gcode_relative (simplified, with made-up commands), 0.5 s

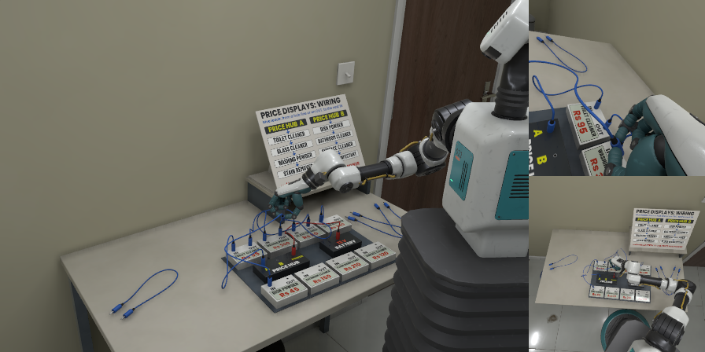R 415 -368 132, 19 19 -96, 96 -26 13, 2, tips 18 34 106, 18 58 108, 7 45 63, -10 43 56, -22 42 51. Base. Camera 558 963 899, -6 -90 -42, -100 6 2

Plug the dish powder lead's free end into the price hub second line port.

G91 G1 X-0.3 Y-1.0 Z-0.3 A0.0 B0.0 C0.0 S0.0
